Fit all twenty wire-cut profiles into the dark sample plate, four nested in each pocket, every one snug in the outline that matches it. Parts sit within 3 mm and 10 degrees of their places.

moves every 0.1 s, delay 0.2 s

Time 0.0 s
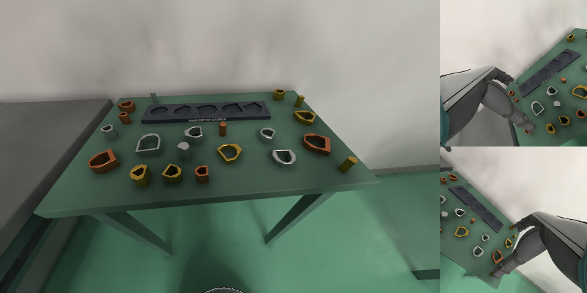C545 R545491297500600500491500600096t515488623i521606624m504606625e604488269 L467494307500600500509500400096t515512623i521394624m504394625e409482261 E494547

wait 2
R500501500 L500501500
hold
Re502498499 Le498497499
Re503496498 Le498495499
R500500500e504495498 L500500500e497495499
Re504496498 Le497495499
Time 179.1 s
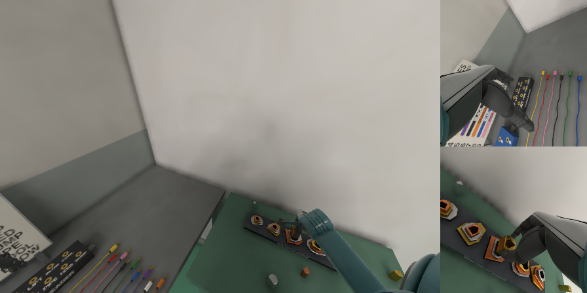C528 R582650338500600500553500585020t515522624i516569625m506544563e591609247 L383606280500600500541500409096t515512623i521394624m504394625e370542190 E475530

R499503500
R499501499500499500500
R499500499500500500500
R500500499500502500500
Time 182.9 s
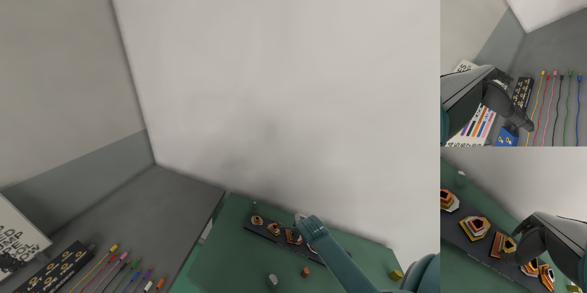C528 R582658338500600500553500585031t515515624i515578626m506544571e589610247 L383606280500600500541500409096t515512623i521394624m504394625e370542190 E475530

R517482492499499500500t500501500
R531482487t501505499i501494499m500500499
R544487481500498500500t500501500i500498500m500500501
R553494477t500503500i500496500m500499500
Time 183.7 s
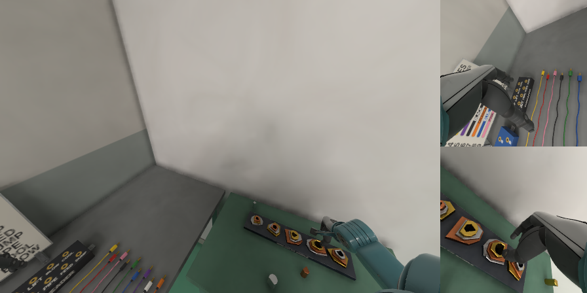C528 R609649326500600500550500587013t515527624i516565624m506543573e605595231 L383606280500600500541500409096t515512623i521394624m504394625e370542190 E475530

R559500475500498500500t500498500e509479483
R559500475e500492487
R558501475500499500500e496500492
R554502476500498500500e495505498
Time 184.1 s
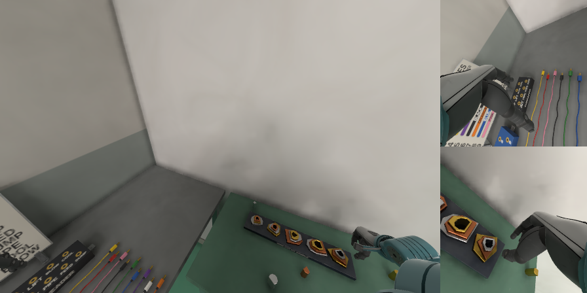C528 R633649316500600500547501588019t515523624i516570625m506543575e609586224 L383606280500600500541500409096t515512623i521394624m504394625e370542190 E475530

R547503479500498499500e501500502
R537504484500498499500e506495504
R527505488
R517505493
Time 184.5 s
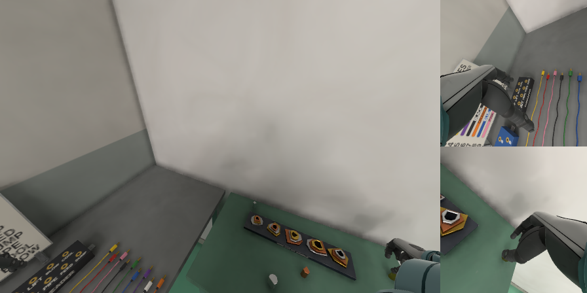C528 R654650306500600500545500589019t515523624i516570625m506543575e610585224 L383606280500600500541500409096t515512623i521394624m504394625e370542190 E475530

R508505496
R503503499
hold
hold
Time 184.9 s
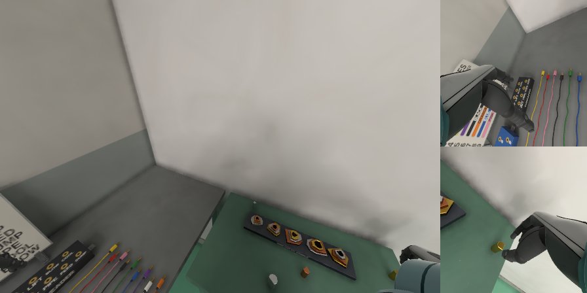C528 R661652303500600500544500590019t515523624i516570625m506543575e611585225 L383606280500600500541500409096t515512623i521394624m504394625e370542190 E475530

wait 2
R496507502t500505500i500497500
R493514503
R494517503t500505500i500497500
R497516501t500504500i500497500
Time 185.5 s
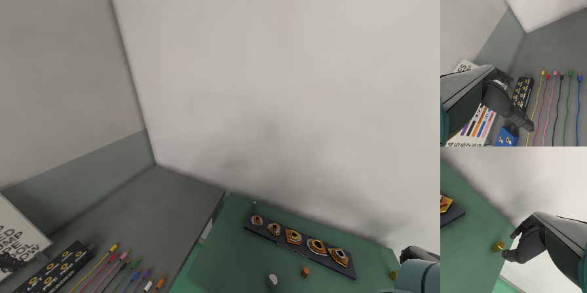C528 R660654304500600500544500590016t515525624i516569625m506543574e610586226 L383606280500600500541500409096t515512623i521394624m504394625e370542190 E475530

R499510500t500504500i500497500
Rt500504500i500496500
Rt500504500
Rt500504500i500496500
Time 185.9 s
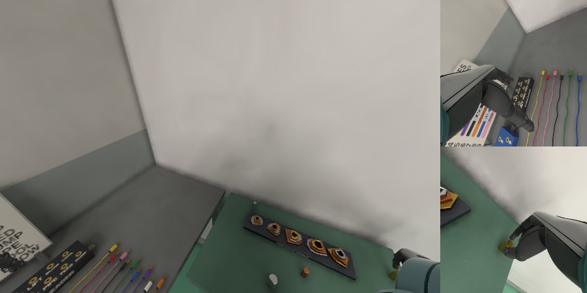C528 R659659304500600500544500590010t515530624i516566625m506543574e609588227 L383606280500600500541500409096t515512623i521394624m504394625e370542190 E475530

Rt500504500i500496500
Rt500499500i500498500
Rt500505498i500496498m500500499
Rt501512496i501490497m500500497
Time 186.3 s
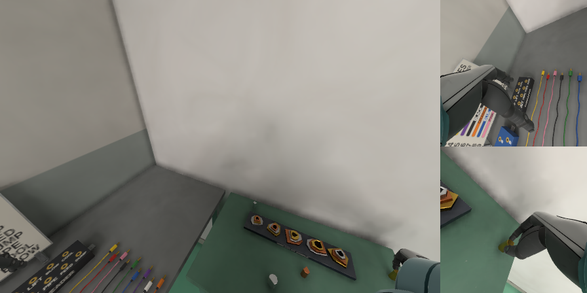C528 R659659304500600500544500590005t515533625i516563625m506543574e609588227 L383606280500600500541500409096t515512623i521394624m504394625e370542190 E475530

Rt501517494i502487495
Rt501515495m500500497
Ri502487495m500500497
R500497501m500500497
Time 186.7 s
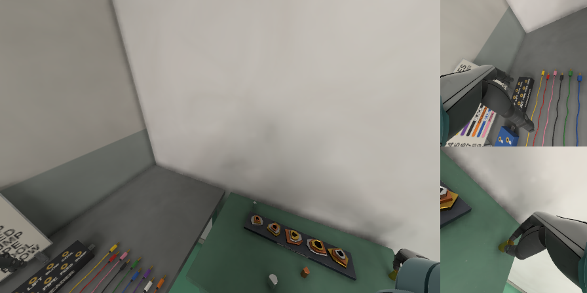C528 R659659304500600500544500590003t515535624i516561625m506543572e609588227 L383606280500600500541500409096t515512623i521394624m504394625e370542190 E475530

R500492501500499500500i502487496m500500497
R498484501500496500500m500500497
R494476502500491500500
R488473504500484500500m500500497e503493495
